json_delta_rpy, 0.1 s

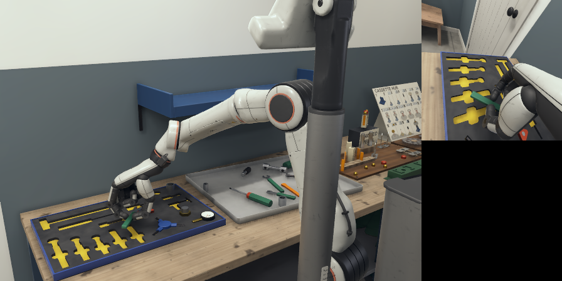R 551 336 872, -14 11 -98, 54 84 2, 2, tips 25 50 154, 26 82 156, 9 64 89, -14 60 80, -31 59 72. Base. Camera -508 545 1436, 87 -39 -29, -41 -91 -1

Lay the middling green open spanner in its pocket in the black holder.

{"arm": {"position": {"x": -5.7, "y": 15.7, "z": -0.7}, "rotation": {"roll": 0.0, "pitch": 0.0, "yaw": 4.5}, "grip": 0.00}}
